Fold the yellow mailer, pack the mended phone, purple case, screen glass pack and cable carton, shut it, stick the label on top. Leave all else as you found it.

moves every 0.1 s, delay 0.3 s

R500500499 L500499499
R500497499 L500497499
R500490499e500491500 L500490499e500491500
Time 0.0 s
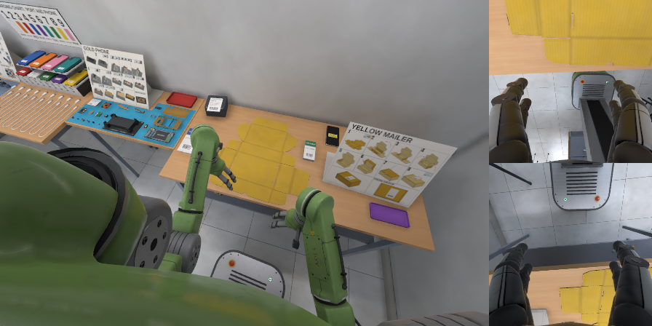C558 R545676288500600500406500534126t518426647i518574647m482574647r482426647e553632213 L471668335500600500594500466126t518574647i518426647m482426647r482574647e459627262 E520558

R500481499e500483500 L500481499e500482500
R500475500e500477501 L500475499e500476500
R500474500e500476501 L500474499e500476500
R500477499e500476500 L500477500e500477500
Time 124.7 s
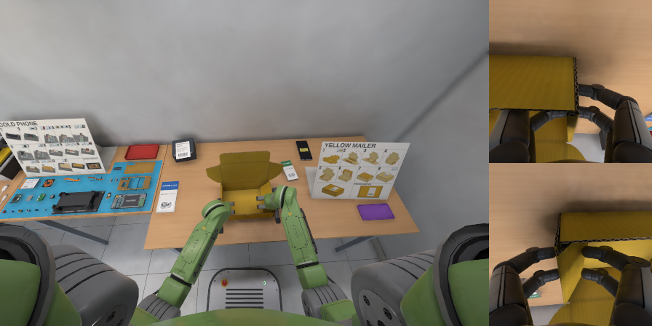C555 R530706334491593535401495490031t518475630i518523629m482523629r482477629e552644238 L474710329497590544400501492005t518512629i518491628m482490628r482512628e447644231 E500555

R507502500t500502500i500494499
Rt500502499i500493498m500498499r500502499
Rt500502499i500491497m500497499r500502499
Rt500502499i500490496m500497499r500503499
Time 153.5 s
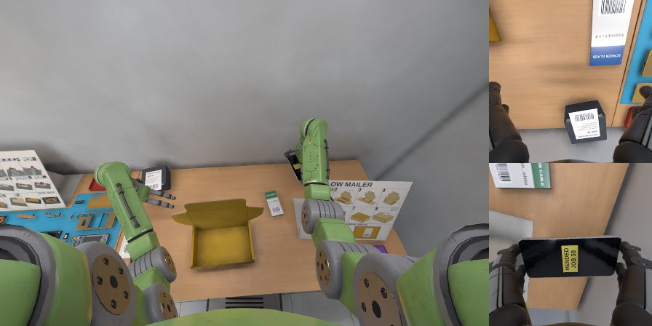C556 R565679369504600507468495595126t519419642i518580643m482580643r482419643e555629288 L400683323500600504400500500126t519601627i518398629m482399629r482603629e442637256 E500555

R507458483506471494500
R507457483506471493500
R507457483506470493500
R507457482506470493500
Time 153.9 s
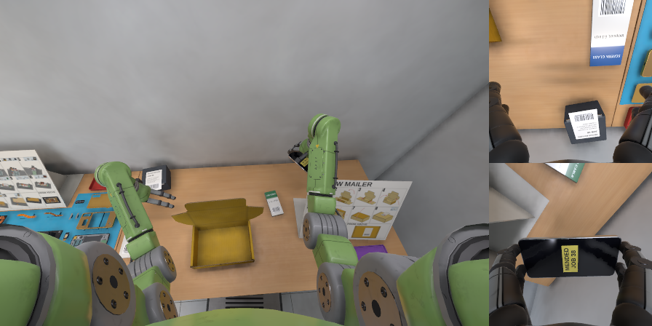C555 R568662363508598520431491572126t519419642i518580643m482580643r482419643e555630280 L400683323500600504400500500126t519601627i518398629m482399629r482603629e442637257 E500555

R507458483506470493500
R508458483506470493500
R508460485506472494500
R505474489504482496500
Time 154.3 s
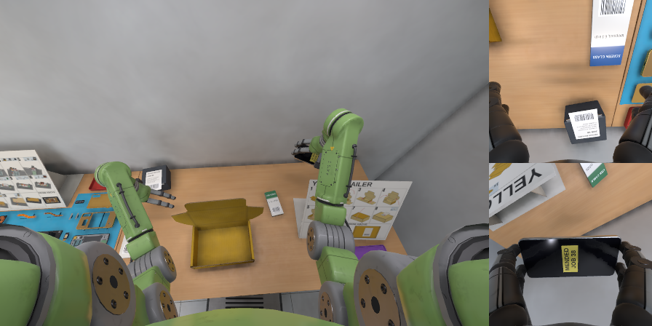C555 R571644357506594532407493536126t519419642i518580643m482580643r482419643e556627273 L400683323500600504400500500126t519601627i518398629m482399629r482603629e442637257 E500555

R502489495
hold
hold
B499500500
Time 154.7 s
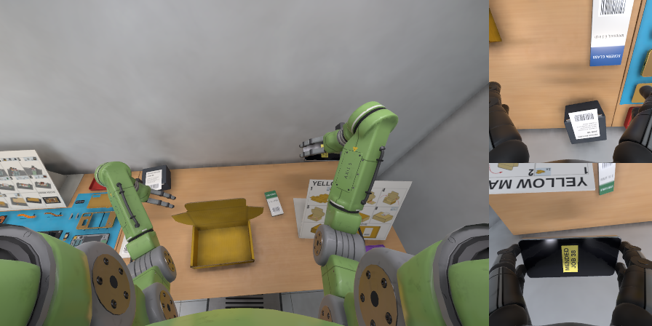C555 R573630352500591541400500501126t519419642i518580643m482580643r482419643e558622269 L400683323500600505400500500126t519601627i518398629m482399629r482603629e442637257 E500555

B492501500
B479501500
B463502500
B450503501
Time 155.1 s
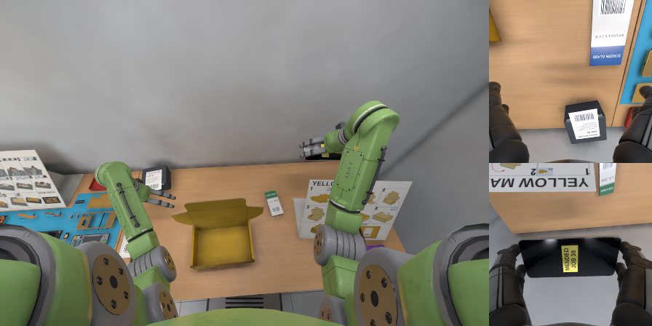C556 R573630352500591541400500500126t519419642i518580643m482580643r482419643e558622269 L400683323500600504400500500126t519601627i518398629m482399629r482603629e442637257 E500555

B442504501
B439504501
B442504500
B450504500
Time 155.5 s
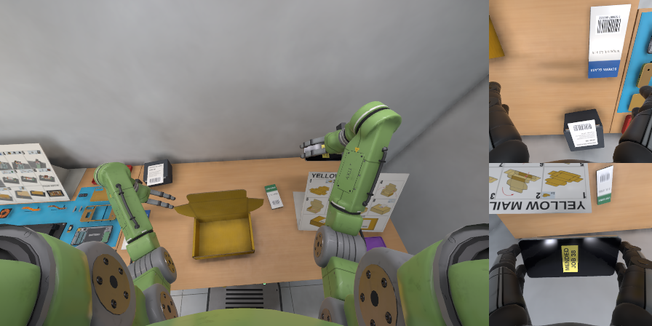C556 R573630349500592540400500500126t519419642i518580643m482580643r482419643e557621264 L400683321500600504400500500126t519601627i518398629m482399629r482603629e442637253 E500555

B461503501
B475501501
hold
hold
